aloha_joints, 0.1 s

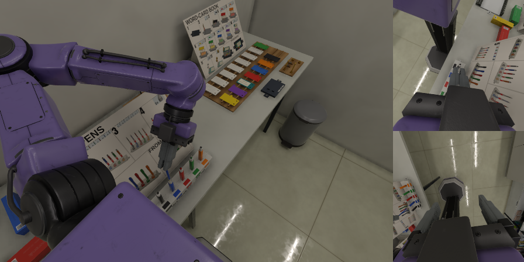R joints 170 40 42 112 -2 -107 80, 380 -188 416, 0 0 -100, 0 -100 0, 94. L joints 142 72 39 135 -6 -118 -75, 237 236 232, -61 -11 -78, -19 98 0, 4. Torso joints 766. Base. Head 36 54. Camera 109 43 672, 48 35 -81, 59 -81 0
[2.472, 1.255, 0.683, 2.362, -0.099, -2.061, -1.307, 0.04, 2.964, 0.691, 0.726, 1.961, -0.029, -1.873, 1.393, 1.00, 0.766, 0.000, 0.000, 0.000, 0.629, 0.943]

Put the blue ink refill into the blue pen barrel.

[2.416, 1.254, 0.677, 2.362, -0.177, -2.010, -1.348, 0.01, 2.963, 0.690, 0.726, 1.959, -0.029, -1.873, 1.393, 1.00, 0.766, 0.000, 0.000, 0.000, 0.626, 0.941]
